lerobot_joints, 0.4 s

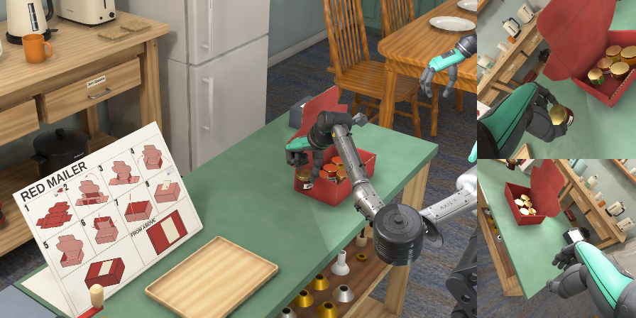R joints 52 118 -43 127 120 -46 -20, 384 -358 1016, -1 0 -100, 86 50 0, 31, tips 15 24 125, 21 70 125, 4 70 125, -12 70 121, -27 72 109. L joints 62 58 -47 112 63 -72 21, 534 198 956, 0 1 -100, -91 41 1, 24, tips 16 -20 124, 16 -73 125, 7 -45 63, -10 -43 56, -22 -42 51. Torso joints 233. Base. Camera -76 1454 1805, 47 -72 -50, -83 -55 1
{"right_j1.pos": 51.6, "right_j2.pos": 118.2, "right_j3.pos": -43.3, "right_j4.pos": 127.3, "right_j5.pos": 120.3, "right_j6.pos": -45.8, "right_j7.pos": -19.5, "right_grip.pos": 33, "right_thumb_x.pos": 15.4, "right_thumb_y.pos": 23.6, "right_thumb_z.pos": 124.7, "right_index_x.pos": 21.1, "right_index_y.pos": 69.7, "right_index_z.pos": 125.3, "right_middle_x.pos": 3.5, "right_middle_y.pos": 70.0, "right_middle_z.pos": 125.0, "right_ring_x.pos": -12.0, "right_ring_y.pos": 70.2, "right_ring_z.pos": 121.3, "right_little_x.pos": -27.0, "right_little_y.pos": 72.3, "right_little_z.pos": 109.2, "left_j1.pos": 61.7, "left_j2.pos": 57.7, "left_j3.pos": -47.2, "left_j4.pos": 111.8, "left_j5.pos": 63.2, "left_j6.pos": -72.5, "left_j7.pos": 20.7, "left_grip.pos": 25, "left_thumb_x.pos": 15.7, "left_thumb_y.pos": -20.0, "left_thumb_z.pos": 124.0, "left_index_x.pos": 15.6, "left_index_y.pos": -72.6, "left_index_z.pos": 125.1, "left_middle_x.pos": 6.5, "left_middle_y.pos": -45.0, "left_middle_z.pos": 62.9, "left_ring_x.pos": -10.0, "left_ring_y.pos": -43.2, "left_ring_z.pos": 55.9, "left_little_x.pos": -22.0, "left_little_y.pos": -42.0, "left_little_z.pos": 51.1, "t1.pos": 233.4, "forward.pos": 0.0, "left.pos": 0.0, "turn_left.pos": 0.0}

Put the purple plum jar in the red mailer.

{"right_j1.pos": 51.5, "right_j2.pos": 118.2, "right_j3.pos": -43.4, "right_j4.pos": 127.3, "right_j5.pos": 120.3, "right_j6.pos": -45.8, "right_j7.pos": -19.5, "right_grip.pos": 32, "right_thumb_x.pos": 15.3, "right_thumb_y.pos": 23.7, "right_thumb_z.pos": 124.7, "right_index_x.pos": 21.1, "right_index_y.pos": 69.7, "right_index_z.pos": 125.3, "right_middle_x.pos": 3.6, "right_middle_y.pos": 70.0, "right_middle_z.pos": 124.9, "right_ring_x.pos": -12.0, "right_ring_y.pos": 69.7, "right_ring_z.pos": 121.2, "right_little_x.pos": -27.1, "right_little_y.pos": 72.2, "right_little_z.pos": 109.1, "left_j1.pos": 63.6, "left_j2.pos": 49.4, "left_j3.pos": -49.8, "left_j4.pos": 110.3, "left_j5.pos": 66.5, "left_j6.pos": -72.8, "left_j7.pos": 10.7, "left_grip.pos": 9, "left_thumb_x.pos": 16.2, "left_thumb_y.pos": -37.6, "left_thumb_z.pos": 120.2, "left_index_x.pos": 17.4, "left_index_y.pos": -55.8, "left_index_z.pos": 121.2, "left_middle_x.pos": 6.5, "left_middle_y.pos": -44.6, "left_middle_z.pos": 62.9, "left_ring_x.pos": -10.3, "left_ring_y.pos": -42.7, "left_ring_z.pos": 56.0, "left_little_x.pos": -21.6, "left_little_y.pos": -42.1, "left_little_z.pos": 51.3, "t1.pos": 234.2, "forward.pos": 0.0, "left.pos": 0.0, "turn_left.pos": 0.0}
